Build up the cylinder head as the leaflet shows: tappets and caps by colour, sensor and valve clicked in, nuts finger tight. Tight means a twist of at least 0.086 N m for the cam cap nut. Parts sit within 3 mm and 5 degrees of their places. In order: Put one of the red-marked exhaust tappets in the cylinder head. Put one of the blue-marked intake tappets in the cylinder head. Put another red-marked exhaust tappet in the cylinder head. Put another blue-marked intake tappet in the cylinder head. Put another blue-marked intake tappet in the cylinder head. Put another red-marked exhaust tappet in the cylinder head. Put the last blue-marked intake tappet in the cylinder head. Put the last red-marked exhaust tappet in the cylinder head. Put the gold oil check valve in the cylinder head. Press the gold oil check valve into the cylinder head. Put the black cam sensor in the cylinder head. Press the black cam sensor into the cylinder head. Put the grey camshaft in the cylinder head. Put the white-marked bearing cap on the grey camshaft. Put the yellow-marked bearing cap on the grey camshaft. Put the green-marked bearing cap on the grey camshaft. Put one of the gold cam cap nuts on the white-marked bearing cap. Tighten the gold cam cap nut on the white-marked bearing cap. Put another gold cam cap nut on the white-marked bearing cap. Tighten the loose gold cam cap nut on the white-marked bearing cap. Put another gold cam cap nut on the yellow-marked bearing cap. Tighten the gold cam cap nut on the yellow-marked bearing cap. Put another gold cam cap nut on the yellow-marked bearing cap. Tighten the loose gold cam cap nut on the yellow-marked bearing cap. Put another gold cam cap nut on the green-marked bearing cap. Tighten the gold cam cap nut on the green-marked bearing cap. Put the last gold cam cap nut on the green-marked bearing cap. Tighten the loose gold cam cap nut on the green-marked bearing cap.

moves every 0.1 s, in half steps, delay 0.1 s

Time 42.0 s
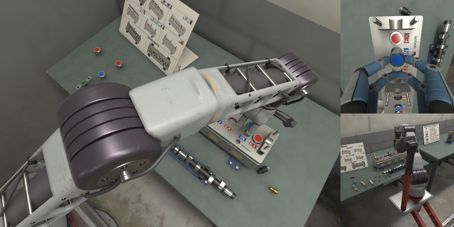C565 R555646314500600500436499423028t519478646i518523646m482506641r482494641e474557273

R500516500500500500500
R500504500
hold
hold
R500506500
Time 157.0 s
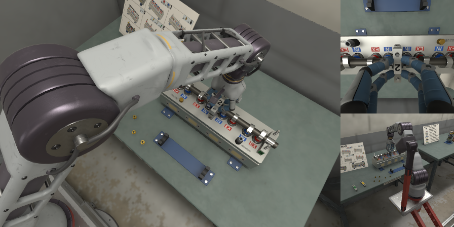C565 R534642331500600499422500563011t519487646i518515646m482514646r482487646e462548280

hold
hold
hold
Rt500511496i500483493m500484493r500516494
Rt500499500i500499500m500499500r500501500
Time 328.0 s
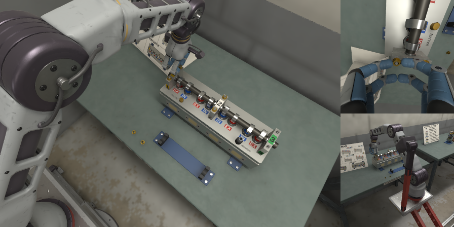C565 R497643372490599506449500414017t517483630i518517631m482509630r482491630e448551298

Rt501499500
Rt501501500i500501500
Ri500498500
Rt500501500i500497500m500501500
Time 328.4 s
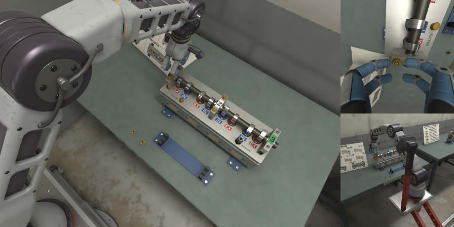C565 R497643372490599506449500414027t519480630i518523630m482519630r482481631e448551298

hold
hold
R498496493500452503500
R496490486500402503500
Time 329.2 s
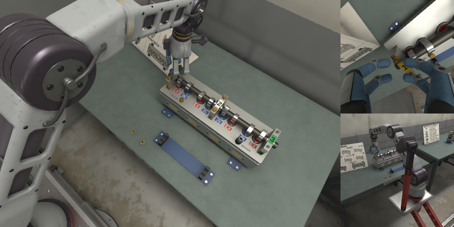C565 R497641368488599495534500406023t518480630i518520630m482519631r482481631e448552299

R512496486499378502500
R515498489499380502500
R518500491497380500500
R518500497498380499500
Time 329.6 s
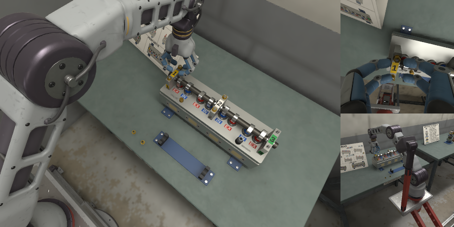C565 R499640365495599486594500467023t518480630i518520630m482519631r482481631e448553301

R517500501498380499500
R517500504497380500500
R516500508497378500500
R514498512498378499500
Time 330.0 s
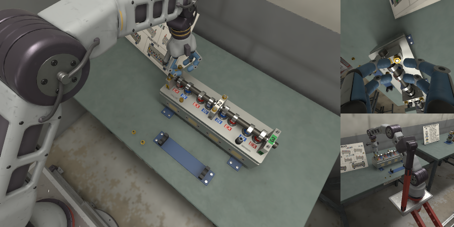C565 R504641365508599486586500551023t518480630i518520630m482519631r482481631e446552301

R510498513500380497500
R508500515500380497500
R504500517500382497500
R500500518500384497500
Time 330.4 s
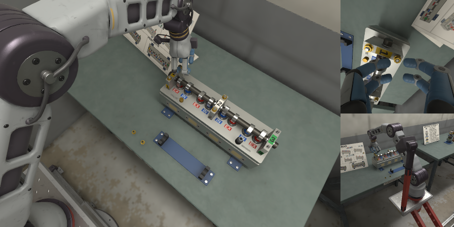C565 R506640368517599498515500599023t518480630i518520630m482519631r482481631e443548299

R497500516500386497500
R493504515501388498500m500499500r500501500
R491506514501392498500t500504500i500496500m500496500r500504500
R488504511501394498500t500505500i500495500m500495500r500505500
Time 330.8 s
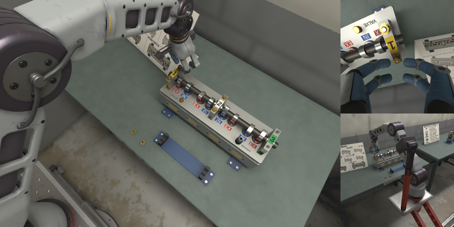C565 R505641372514598512437500578023t518480630i518520630m482519631r482481631e443545296

R488504508501394498500m500495500r500505500
R486504507501394498500t500503500i500495500m500495500r500505500
R486504504500404500500t500503500i500495500m500495500r500505500
R490502502500442500500t500503500i500495500m500495500r500505500
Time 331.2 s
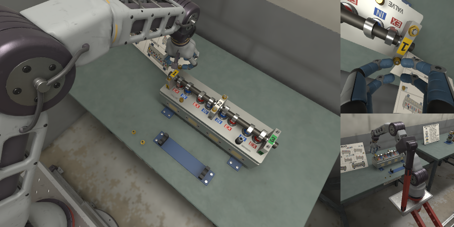C565 R502642374503598519401501513012t518486630i518514630m482513631r482487631e445545294

R497502500502478501500t500498500i500501500m500495500r500505500
Ri500501500m500495500r500505500
Rm500495500r500505500
Rt500505498i500493497m500496497r500505496
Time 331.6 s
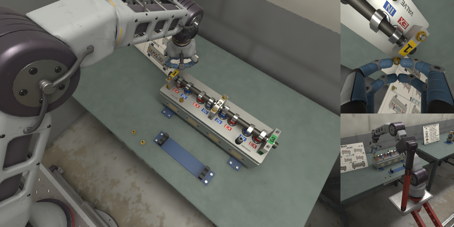C565 R501642374499598520400500496013t518485630i518513631m482507631r482493631e446546294

R501500498500510500500t500506498i500492497m500495496r500505496
R507500498500548500500t500506498i500491497m500494496r500506496
R513500497500586500500t500506497i500490495m500494496r500506496
R515500494500602500500t500506497i500489494m500493496r500507496
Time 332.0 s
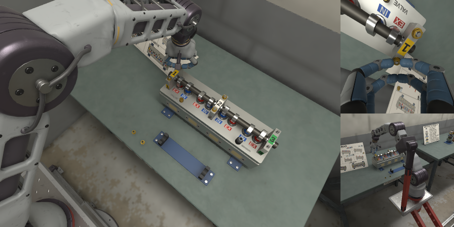C565 R502642374504598520402500518010t518487630i518513631m482506630r482494630e445546294

R515502492500604500500t500507497i500488494m500492496r500508496
R512502489500606500500i500487493m500492495r500509495
R510502488500608500500i500486492m500491494r500510494
R507502485500608500500t500507496i500485491m500490494
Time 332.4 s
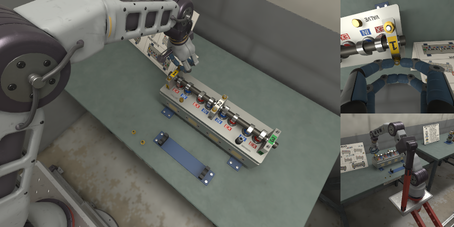C565 R505642372516598512442500581009t518488630i518513631m482506630r482494630e443545295

R504502483500610500500t500508496i500484491m500489493r500511493
R501502483500612500500
R499502483500614500500t500509495i500483489m500488492r500512492
R496502483500614500500i500482489m500488492r500513492
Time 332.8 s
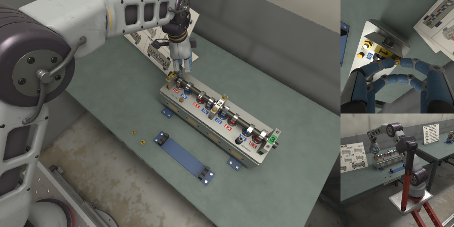C565 R506642368519598497519500598009t518488630i518513631m482506629r482495630e443547298

R492502485497614500500i500481488m500487492r500513491
R487502487499612502500t500510494i500480487m500486491r500514490
R486502488500612500500
R484502492500614500500t500511493i500479486m500485490r500515489
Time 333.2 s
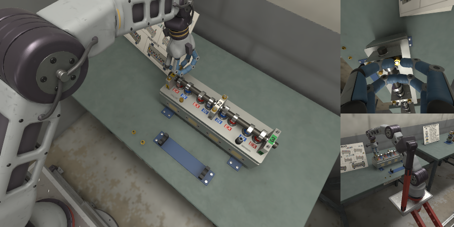C565 R504642365510598484585500553009t518488630i518513631m482505629r482495629e445552302

R484502494500614500500
R483502499499612502500t500512493i500477485m500484489r500517488
R483502501500612503500t500512492i500477484m500483488
R485502506502614501500t500513492i500476483r500518487
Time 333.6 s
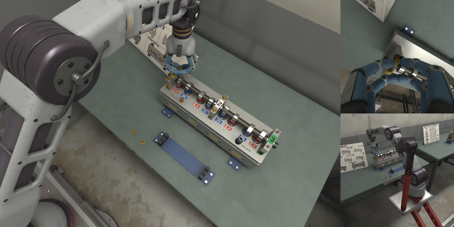C565 R500642365495598481597500474009t518488630i518513631m482505629r482495629e448556304

R485502508500614500500i500476482m500482487r500519486
R488502511500614500500
R491502514502612501500t501514491i500474481m500480486r500520485
R493502515502612501500
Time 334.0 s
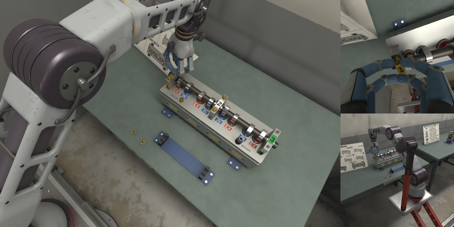C565 R497642367483598491546499411007t518488630i518511630m482505629r482495629e451557302

R496502517502614501500t500517489i500475482m500478484r500522483
R501502517502614501500
R504502517502612501500t499516490i500476483m500479485r500521484
R504502511502580501500t500507496i500488494m500490494r500511494
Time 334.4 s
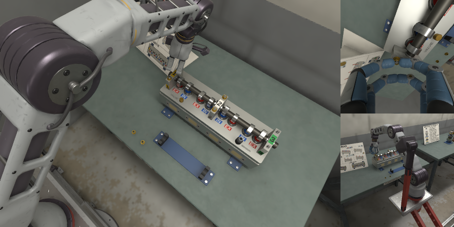C565 R496642371482598506467500406007t518488631i518511630m482505629r482495629e450553299

R502502504502538501500t501500500i500499500m500499500r500501500
Rt501499500i500501500m500501500r500499500
hold
R499502502t500499500i500501500m500500499r500500499
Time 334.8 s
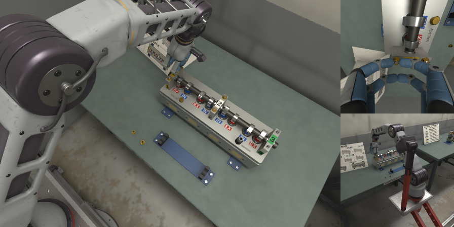C565 R497642372484598511443500418009t519486631i518512630m482507630r482493630e450551297

Rt500498499i500502499m500501499r500499499
Rt500494500i500506500m500506500r500494500
Rt500491501i500510500m500511501r500489501
Rt500495500i500507501m500510501r500490501
Rt500500499i500502500r500493500
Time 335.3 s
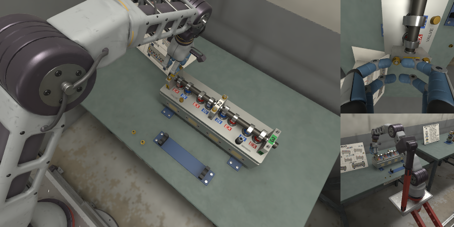C565 R497642372484598512443500418021t519480631i518517630m482512630r482488630e450551297

Rt500502499m500503500
Rt500502500i500499500m500502500
Rr500499500
hold
hold
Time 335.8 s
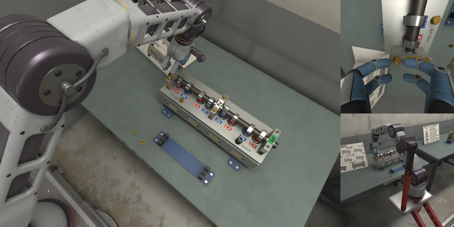C565 R497642372484598512443500418023t519480630i518520630m482519630r482481630e450551297

R498498493500450500500
R496496486498402499500
R496496483498382499500
R499494483500380500500
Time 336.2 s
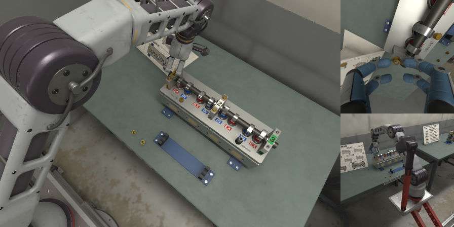C565 R496642370481598503485500401023t519481630i518520631m482520630r482481630e451553298

R504496483500380500500
R508496484500380500500
R512496486498380499500
R513500487498380499500
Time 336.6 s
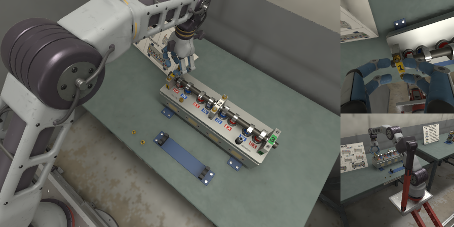C565 R497640366485598488566501425023t519481630i518520631m482520630r482481630e450556302

R515500492500380500500
R518498494500380500500
R517500501498380499500
R516500503498380499500
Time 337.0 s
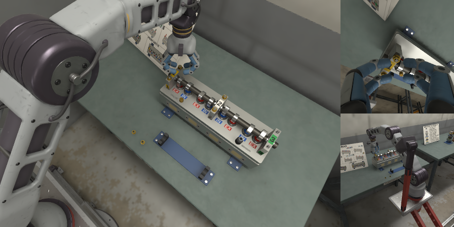C565 R501641364500598481600500503023t519481630i518520631m482520630r482481630e448555303

R516500506498380499500
R515500510500380500500
R511498515500380500500
R508500515500380500500
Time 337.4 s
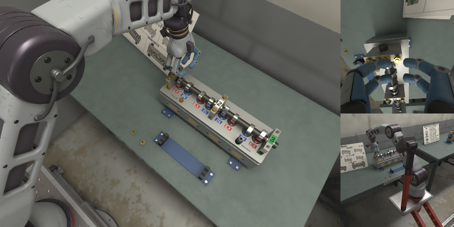C565 R505641366515598488562500579023t519481630i518520631m482520630r482481630e444551301

R504500517500382500500
R501500517500384500500
R499500517500388500500
R496504515500392500500
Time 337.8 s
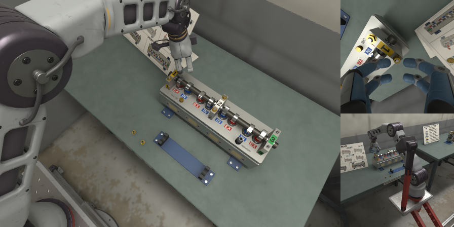C565 R506641370519598503481500598023t519481630i518520631m482520630r482481630e442546297

R494506513500396500500t500504500i500496500m500496500r500503500
R491504511500396500500t500505500i500495500m500495500r500505500
R488504511501396498500i500495500m500495500
R486504507500394500500t500503500i500495500m500495500r500505500
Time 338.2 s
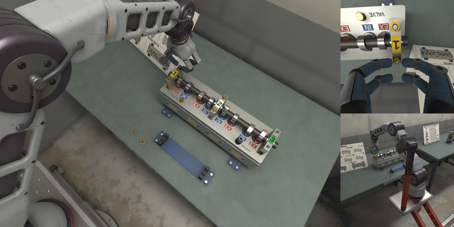C565 R504642373512598516418500558015t519485630i518516631m482516630r482484630e443545295

R486504504500402500500t500503500i500495500m500495500r500505500
R490504502500438500500i500495500m500495500r500505500
R496500502500476500500t500498500i500501500m500495500r500505500
R500502500i500501500m500495500r500505500
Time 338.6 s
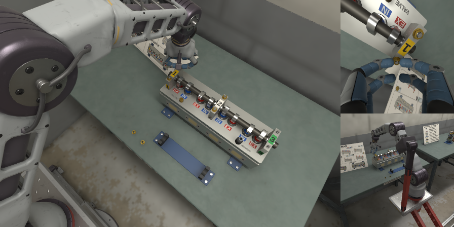C565 R501642374502598520400501505009t519486631i518512631m482510630r482489630e445546294

Rm500495500r500505500
Rt500501500i500499500m500499500r500501500
R501500498500506500500t500510495i500486492m500488492r500512492
R507500498500542500500t500518488i500474481m500477480r500523480
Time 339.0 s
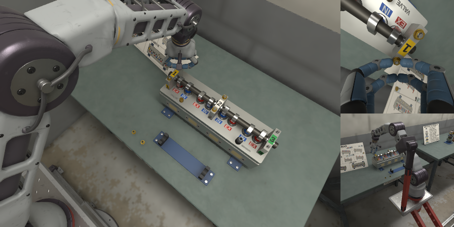C565 R501642374501598520400500505011t519486630i518513631m482507631r482493631e446546294

R513500497500580500500t500522483i500467471m500471472r500529472
R514500493500600500500t499521484m500472474r500528474
R513500490500604500500t499522484i500466470m500471474
R510500488500606500500t499522484
